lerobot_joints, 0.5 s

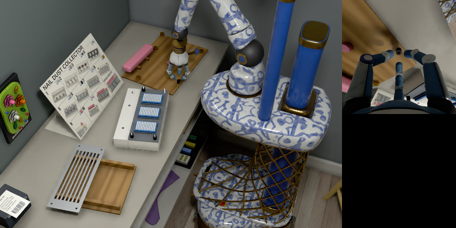R joints 20 36 3 128 -8 15 -115, 401 -104 58, 2 -1 -100, -26 97 -1, 27, tips 0 -22 147, 19 11 147, -19 11 147. Torso joints 580. Base. Camera -214 1438 1462, 28 -65 -71, -92 -38 -1
{"j1.pos": 19.8, "j2.pos": 36.3, "j3.pos": 3.2, "j4.pos": 128.0, "j5.pos": -7.7, "j6.pos": 14.8, "j7.pos": -114.9, "grip.pos": 19, "thumb_x.pos": 0.0, "thumb_y.pos": -21.5, "thumb_z.pos": 146.5, "index_x.pos": 18.7, "index_y.pos": 10.6, "index_z.pos": 146.7, "middle_x.pos": -18.6, "middle_y.pos": 11.1, "middle_z.pos": 146.5, "t1.pos": 580.2, "forward.pos": 0.0, "left.pos": 0.0, "turn_left.pos": 0.0}

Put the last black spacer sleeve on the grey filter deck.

{"j1.pos": 19.2, "j2.pos": 39.6, "j3.pos": 2.6, "j4.pos": 127.1, "j5.pos": -8.2, "j6.pos": 12.4, "j7.pos": -114.4, "grip.pos": 19, "thumb_x.pos": 0.0, "thumb_y.pos": -20.7, "thumb_z.pos": 146.5, "index_x.pos": 18.5, "index_y.pos": 10.6, "index_z.pos": 146.6, "middle_x.pos": -18.3, "middle_y.pos": 10.5, "middle_z.pos": 146.5, "t1.pos": 580.2, "forward.pos": 0.0, "left.pos": 0.1, "turn_left.pos": 0.0}
